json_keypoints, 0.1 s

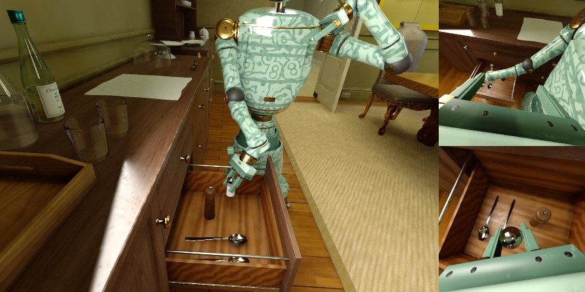R 573 -188 244, 26 -48 -84, -88 -47 -1, 37. L 331 83 778, 15 -77 -62, -99 -7 -15, 110. Camera 1293 -225 833, -87 -1 -49, -4 100 4
{"right": {"points": [541.9, -130.7, 344.3, 598.4, -175.0, 244.1, 548.5, -201.7, 243.7]}, "left": {"points": [313.5, 175.4, 852.5, 267.1, 79.1, 767.7, 395.3, 87.7, 787.5]}}

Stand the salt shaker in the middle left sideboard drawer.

{"right": {"points": [541.4, -130.0, 334.8, 581.8, -182.9, 234.4, 564.2, -192.3, 234.3]}, "left": {"points": [313.9, 175.5, 842.1, 267.6, 79.2, 757.2, 395.8, 87.8, 777.1]}}
